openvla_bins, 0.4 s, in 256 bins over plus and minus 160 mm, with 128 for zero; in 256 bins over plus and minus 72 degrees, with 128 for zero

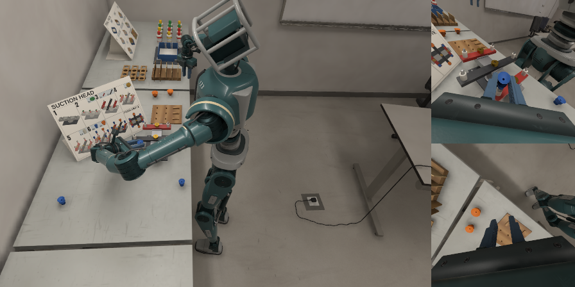R -171 -405 1656, -8 69 72, 83 45 -33, 25. L -361 0 1332, 63 -21 75, 71 54 -45, 23. Base. Camera 1970, 7 -69 -72

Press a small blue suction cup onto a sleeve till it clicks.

128 128 128 128 128 128 59 127 133 134 128 128 128 30 128 128 128
